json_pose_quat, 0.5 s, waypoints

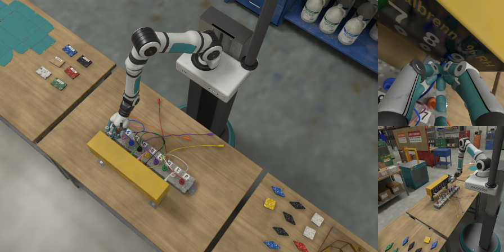R 594 -186 163, 68 0 -73, -21 -96 -20, 10, tips 0 -12 145, 9 -3 144, 6 10 145, -9 12 146, -14 -5 146. Base. Camera 1022 525 1965, -37 -22 -90, -61 79 6
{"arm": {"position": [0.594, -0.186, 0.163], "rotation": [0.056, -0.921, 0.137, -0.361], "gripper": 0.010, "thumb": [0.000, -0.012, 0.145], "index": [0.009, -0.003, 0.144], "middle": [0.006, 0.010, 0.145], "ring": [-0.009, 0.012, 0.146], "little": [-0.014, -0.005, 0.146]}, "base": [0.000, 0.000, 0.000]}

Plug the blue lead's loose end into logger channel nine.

{"arm": {"position": [0.604, -0.186, 0.168], "rotation": [0.056, -0.919, 0.136, -0.367], "gripper": 0.000, "thumb": [0.000, -0.013, 0.145], "index": [0.009, -0.003, 0.145], "middle": [0.006, 0.009, 0.144], "ring": [-0.006, 0.009, 0.144], "little": [-0.010, -0.003, 0.144]}}
